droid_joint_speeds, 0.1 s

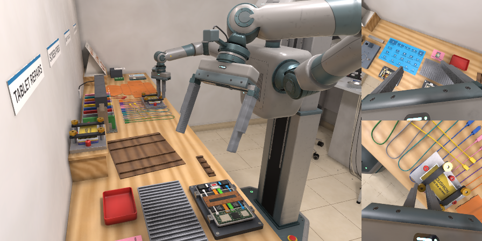R joints 65 95 -73 102 -89 81 147, 401 -662 817, 0 0 -100, 65 -76 0, 27. L joints -12 123 19 108 -83 70 -118, 576 538 1103, 41 25 -88, 52 -85 0, 128. Torso joints 601. Base. Camera 783 1025 1361, -27 -88 -39, -96 29 1

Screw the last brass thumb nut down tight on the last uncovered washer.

[-0.05, 0.01, 0.04, 0.01, 0.00, -0.01, 0.68, 0.71, 0.00, 0.00, 0.00, 0.00, 0.00, 0.00, 0.00, 0.00, 0.000, 0.000, 0.000, 0.00]
